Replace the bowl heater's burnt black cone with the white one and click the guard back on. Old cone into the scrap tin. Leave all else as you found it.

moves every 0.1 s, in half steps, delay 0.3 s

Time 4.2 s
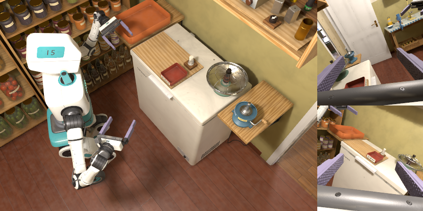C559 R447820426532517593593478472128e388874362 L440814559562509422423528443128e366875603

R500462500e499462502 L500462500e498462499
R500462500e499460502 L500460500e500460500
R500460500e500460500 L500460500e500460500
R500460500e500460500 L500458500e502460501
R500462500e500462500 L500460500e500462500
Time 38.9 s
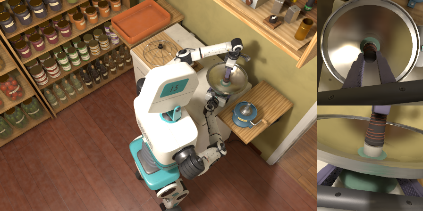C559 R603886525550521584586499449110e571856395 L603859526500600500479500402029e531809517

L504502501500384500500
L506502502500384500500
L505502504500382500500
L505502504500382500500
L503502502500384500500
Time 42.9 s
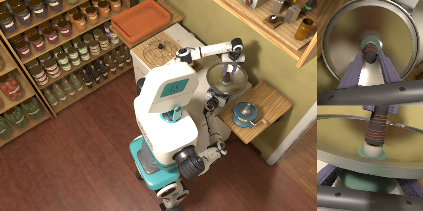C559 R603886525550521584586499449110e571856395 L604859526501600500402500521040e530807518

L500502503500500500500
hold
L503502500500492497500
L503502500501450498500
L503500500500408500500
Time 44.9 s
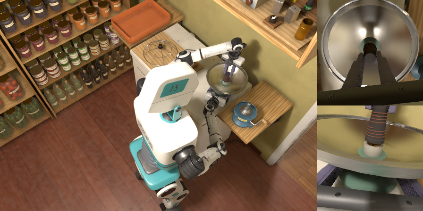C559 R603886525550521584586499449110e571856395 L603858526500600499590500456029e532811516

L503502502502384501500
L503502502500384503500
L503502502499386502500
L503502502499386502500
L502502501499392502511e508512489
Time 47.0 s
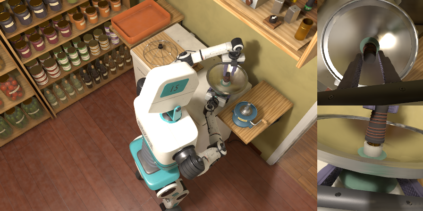C559 R603886525550521584586499449110e571856395 L604858526500600500598500481040e532811516

L500502503500616500500
L502502501500614500500
L502500501498614499500e500500500
L502500501500616497500
L502502501501616498500
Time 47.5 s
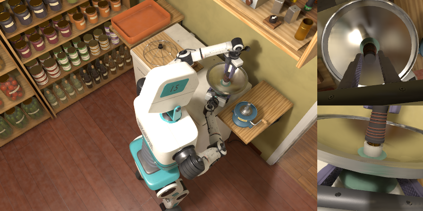C559 R603886525550521584586499449110e571856395 L604858526500600500528500404040e532809517

L502502501500616500500
L502502501499616502500
L502502501500616500500
L502502501500616500500
L500502503500614500500
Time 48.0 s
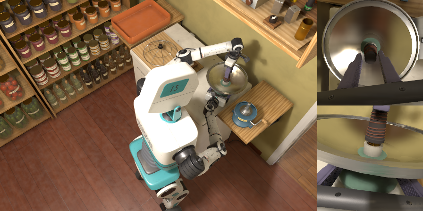C559 R603886525550521584586499449110e571856395 L604858526500600500427500432040e531808517

L502500501498606499460
L500502500498566499500
L499502502500524500500
hold
hold
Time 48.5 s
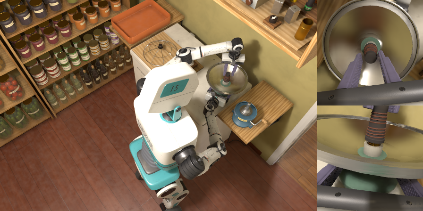C559 R603886525550521584586499449110e571856395 L604858526501600500404501527040e530806518

hold
L503502502500492500500
L503502502500452500500
L503500502500408500500
L503500502499390502500
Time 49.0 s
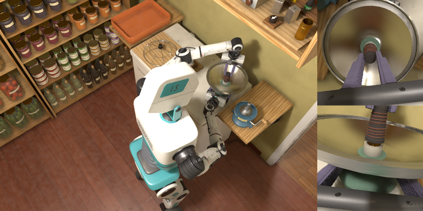C559 R603886525550521584586499449110e571856395 L603858526500600500404500529029e530806518

L503500502499386502500e505508494
L503500502500384503500
L503498502500384503500
L503498502499386502500
L503498502500386500500
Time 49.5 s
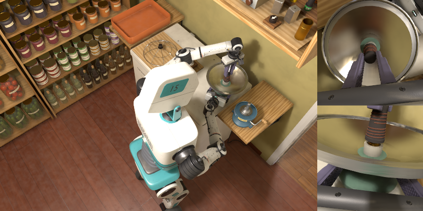C559 R603886525550521584586499449110e571856395 L603858526500600500422500437029e531808518

L504498501500384500500
L504496501500384500500
L504496501500386500500
L503496502500386500500e505510494
L503496502500384500500
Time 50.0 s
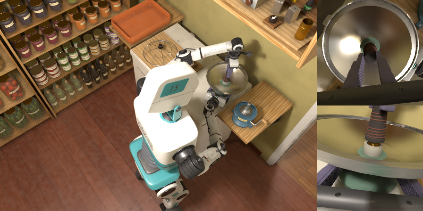C559 R603886525550521584586499449110e571856395 L603858526500600500519500402029e531809517

L503496502500384500500
L503494502500386500500
L503494502500386500500
L503494502500384500500
L503494502502384501500
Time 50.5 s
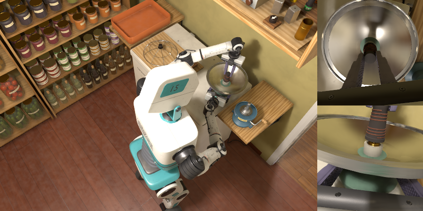C559 R603886525550521584586499449110e571856395 L603858526500600500595500470029e532811516

L503494502502386501500
L503492502500394500500
L503492502499432502500
L503498500
L500502500500496500500
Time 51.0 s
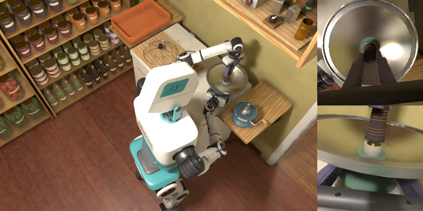C559 R603886525550521584586499449110e571856395 L604857526501600500573500568029e533813515

hold
hold
L502486501
L502468501500504500500
L502452501500514500500
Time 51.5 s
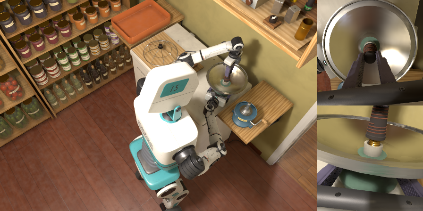C559 R603886525550521584586499449110e571856395 L604856526500600500565500576029e533813515

L499444502502524501500e499454502
L484440508504538498500e479454524
L465444517509548494500e450462547
L443466523512552491500e421482569
L426492525514550491500e395490577
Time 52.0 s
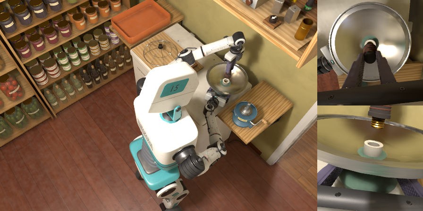C559 R603886525550521584586499449110e571856395 L602843526501600502578498562029e532803516

L417504528516550489500e382492572
L407508528517554488500e372504562
L403506530520556487500e361512549
L402504532520558487500
L403508530521558488500
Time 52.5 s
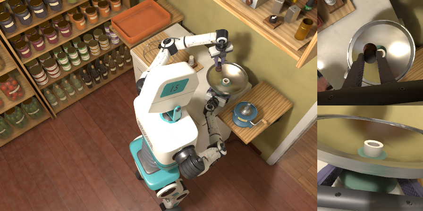C559 R603886525550521584586499449110e571857395 L582840532515598514597483516029e502801535

L406512530522556487500
L406520530527552488500
L407530531531548488500
L411542529536544489500
L412550527538542489500
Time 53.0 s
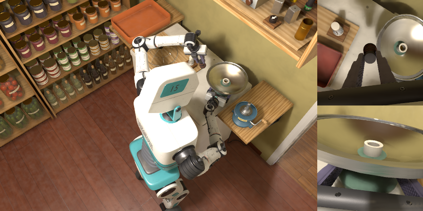C559 R603886525550521584586499449110e571856395 L555843540537590522588474460029e459804538

L415550527538540489500
L419550525537538487500
L429544522534534488500
L440536517530528490500
L456526512522520494500
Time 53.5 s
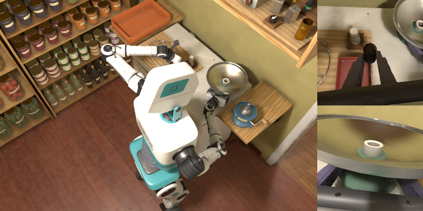C559 R603886525550521584586500449110e571856395 L531856547558575533561487422029e419795513

L471518509514514495500
L485510506507508498500
L495504504503502500500
hold
hold
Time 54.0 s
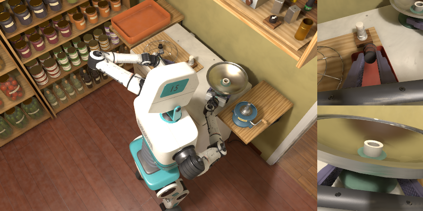C559 R603886525550521584586500449110e571856395 L520862549568564534545499411029e410789499

L500502503
R500518497 L497508500502500497500
L492518497503500492500
L488530493506500489500
L483542490507500488500
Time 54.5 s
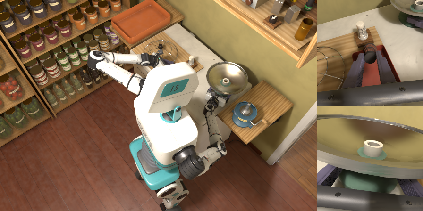C559 R603886525550521584586500449110e571856395 L519863549569564535545500411029e410790499

L484540491505500486500
L489534492504500491500
L495530494502500497500
L498524499501500498519
L500512500
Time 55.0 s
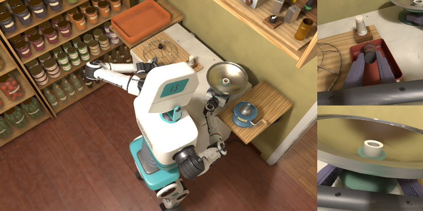C559 R603886525550521584586499449110e571856395 L515872547575553538546500411029e404804490

L500504500
hold
hold
hold
hold
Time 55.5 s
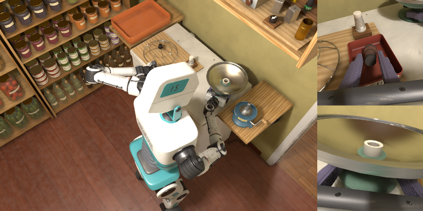C559 R603886525550521584586499449110e571856395 L515875546576552539545500411048e404807489

hold
L505492504495496504500
L508482506491492506503
L513472510483486510500e509480524
L519462514476480512500e516478542
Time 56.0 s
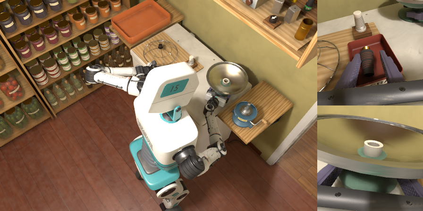C559 R603886525550521584586499449110e571856395 L515875546575554539547499412048e404807489

L527460518472472514500e527492558
L530462523469466515500e538506573
L532470527469462515500
L534484528470460513500
L536490529472458511500
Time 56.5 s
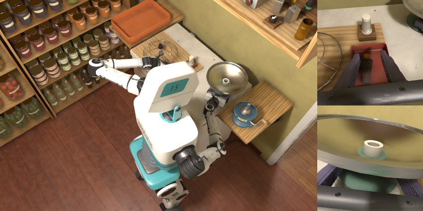C559 R603886525550521584586499449110e571856395 L521865550559570539565487426051e410804502

L534492528472458511500
L535492526472458511500
L534492525472458511500
L534490525473458512500
L535490523473458512500
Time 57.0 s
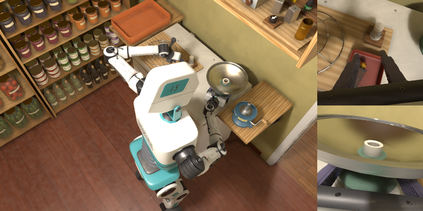C559 R603886525550521584586499449110e571856395 L530861558536586535590479462051e432804525

L538490523472458511500
L538490523472458511500
L538490523472458511500
L536494525474460511500e589484514
L533504529477464510500
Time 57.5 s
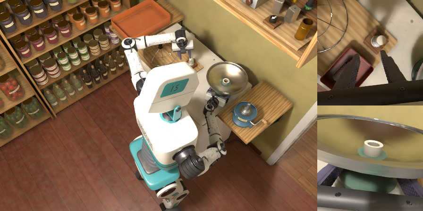C559 R603886525550521584586499449110e571856395 L540858564514597519599485506051e457802537

L529512531483468510500
L521518526487476508500
L513516520494486505500
L504508511499494502500
L501504506500498500500
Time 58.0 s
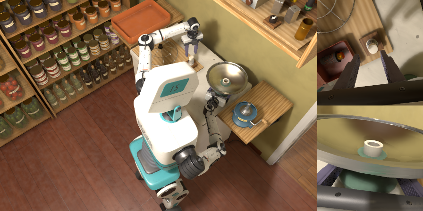C559 R603886525550521584586499449110e571856395 L548858570501600501592499539051e479800539

hold
hold
L502512501
L502524501
L504536501
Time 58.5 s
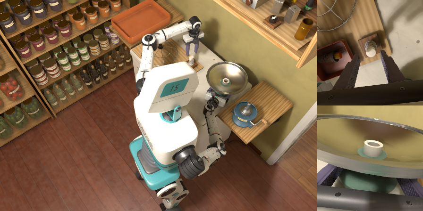C559 R603886525550521584586499449110e571856395 L549860572500600500591500542051e481800539

L506542502
L504538501
L504530501
L502516501
L502506501
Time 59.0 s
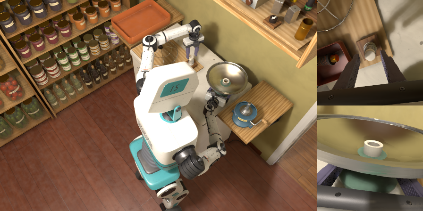C559 R603886525550521584586499449110e571856395 L549868572500600500591500541051e482803539

hold
L502502501500500500460
L502502501500500500460
L502500501500500500460
hold
L500502503500500500460
hold
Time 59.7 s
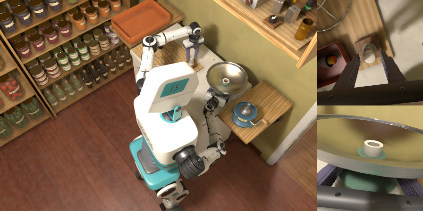C559 R603886525550521584586499449110e571856395 L550870572500600500591500541050e482804539

L499500502
L502488501
L502470501
L502452501500496500500
L502438501500492500500
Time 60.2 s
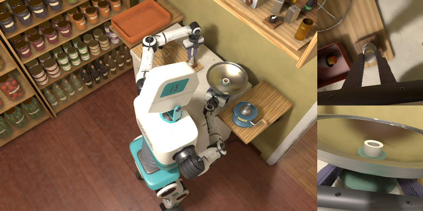C559 R603886525550521584586499449110e571856395 L549869572500600500591500541029e481803539

L503420500499488502500
L508410496499482502500
L528416479500478500500
L548434459500476500500
L566462445502476501500
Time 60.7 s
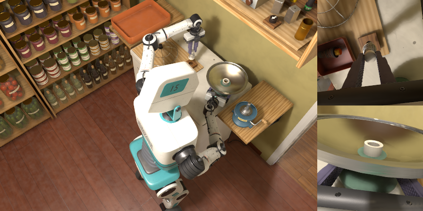C559 R603886525550521584586499449110e571856395 L550850571500600500587500550029e484797539

L577486437499476502500e559480484
L580498433499478502500
L580500433500480500500
L580502433498480499500
L582502434498480499500
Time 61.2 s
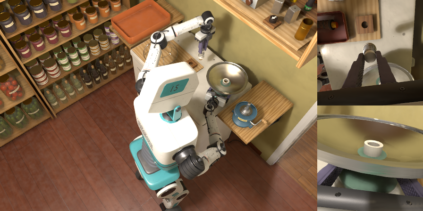C559 R603886525550521584586499449110e571856395 L568840556500600500573500568029e499792535

L582502434500480500500
L580504433501480498500
L579508434501478498500
L574516438500478500500
L559536451500482500500
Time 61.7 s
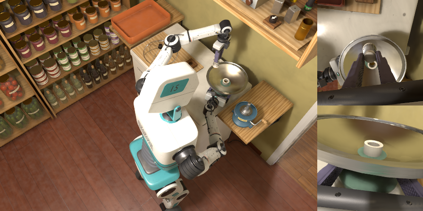C559 R603886525550521584586499449110e571856395 L590840537500600500558500581029e518790526

L540554470498484499500
L520552487498488499500
L507540498500494500500
L502520501
hold
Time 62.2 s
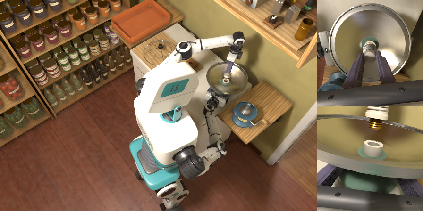C559 R603886525550521584586499449110e571856395 L604850526500600500544500590029e530794518

hold
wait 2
L500510503
L500520503
L502522504
L502520504
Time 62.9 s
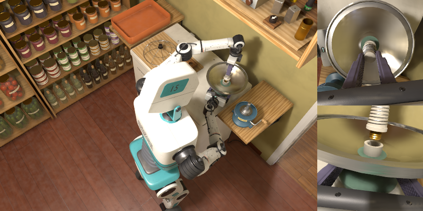C559 R603886525550521584586499449110e571856395 L604853526500600500543500590029e530796518

L502518501
L502516501501506498500
L503512502501546498500
L505512504501590498500
L505512504501610498500
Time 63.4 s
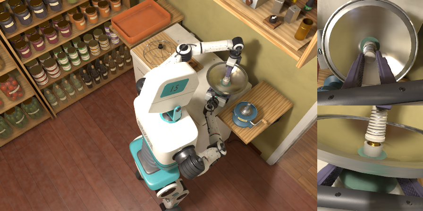C559 R603886525550521584586499449110e571856395 L604857525500600500545500589029e530798518

L505512504501612498500
L506512502501612498500
L504512501501614498500
L504512501500614497500
L504512501498614499500
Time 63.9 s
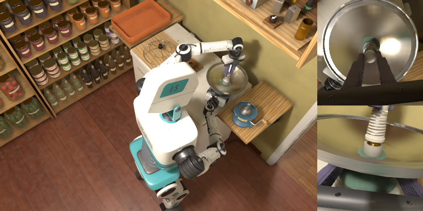C559 R603886525550521584586499449110e571856395 L603857525500600500599500515029e530798518

L506512499498614499500
L504512498498614499500
L504512498498614499500
L504512498498614499500
L502512497498614499500
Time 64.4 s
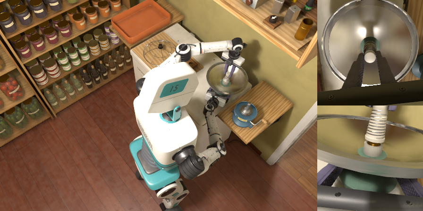C559 R603886525550521584586499449110e571856395 L603857525500600501561501421029e529798519

L502512497498614499500
L501512498500614500500
L501512498499614502500
L501512498499614502500
L500512497500614500500
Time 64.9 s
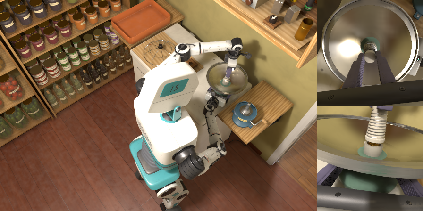C559 R603886525550521584586499449110e571856395 L603858526501600501460501408029e528798520

L500512500500614500500
L500512500499614502500
L500512500499614502500
L499512502500614500500
L499512502500614500500
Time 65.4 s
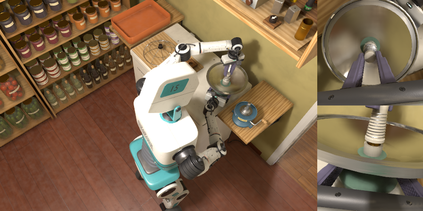C559 R603886525550521584586499449110e571856395 L603858526501600500400501491029e529799519

L499512502500614500500
L500512503500614503500
L500512503500606503500
L499512504502566501500
L499512504
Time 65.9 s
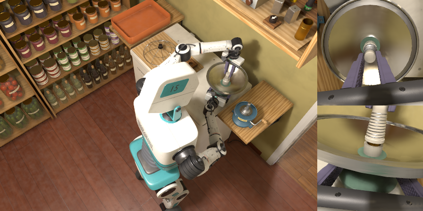C559 R603886525550521584586499449110e571856395 L604858526501600500444500583029e529799519

hold
hold
L499512504502500501511
hold
hold
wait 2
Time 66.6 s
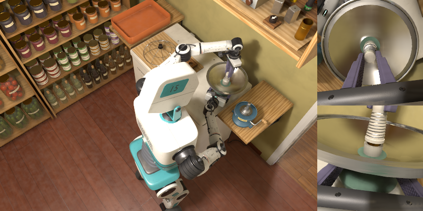C559 R603886525550521584586499449110e571856395 L604858526501600500470500595029e529799519

L500500503500500500500
L500500503500476500500
L500502500500432500500
L500502500500402500500
L500502500499394502500
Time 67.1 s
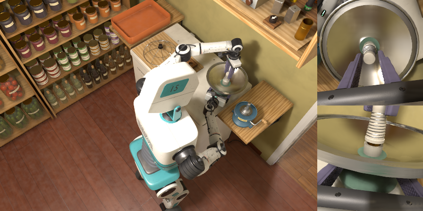C559 R603886525550521584586499449110e571856395 L603859526500600500463500593040e529799519

L501502498497394500500
L501502498500392500500
L502500501500392500500
L503500500500392500500
L502502501500392500500
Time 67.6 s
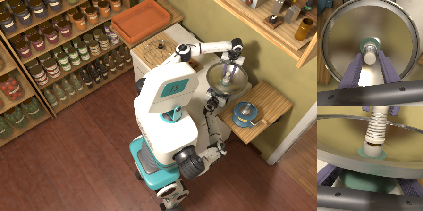C559 R603886525550521584586499449110e571856395 L603859526500600500402500521040e529799519

L502502501500394500500
L502502501500392500500e497494500
L502502501500392500500
L502500501500392500500
L502502501498392499500
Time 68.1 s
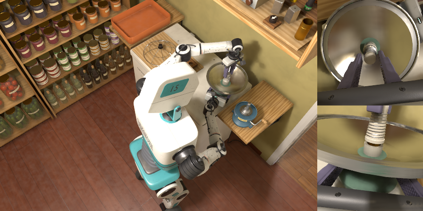C559 R603886525550521584586499449110e571856395 L603859525500600501431500427040e529799519

L502502501498394499500
L500502503500394500500
L502500501500392500500
L502500501500392500500
L500502503500392500500
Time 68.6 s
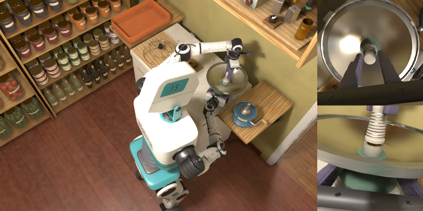C559 R603886525550521584586499449110e571856395 L603859525500600500526500403040e529799519

L500502503499392502500
L502502501499392502500
L502502501500392500500
L502502501500392500500
L500500503500394500500
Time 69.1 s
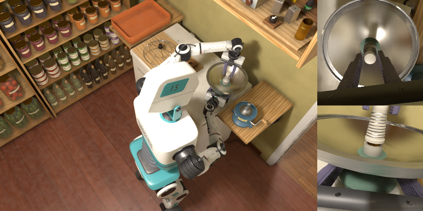C559 R603886525550521584586499449110e571856395 L604859525500600500596500472040e529799519

L502502501500418500461
L502502501500460500500
hold
hold
hold
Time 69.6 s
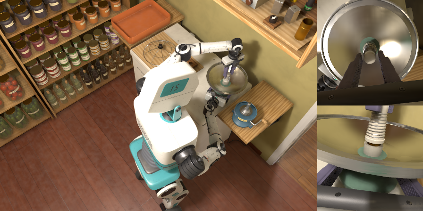C559 R603886525550521584586499449110e571856395 L604859525501600500587499549036e529799519

hold
L502502501500524500500
L502502501500568500500
L502502501500598500500
L502502501500606500500
L502502501500608500500
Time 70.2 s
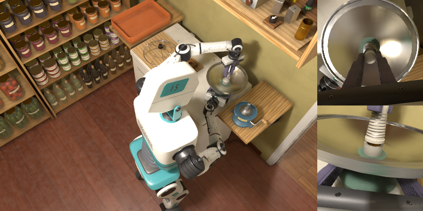C559 R603886525550521584586499449110e571856395 L603859525501600500596499527029e529799519

L502502501500608500500
L503502502500608500500
L503502502500608500500
L503502502500608500500
L503502502500608500500
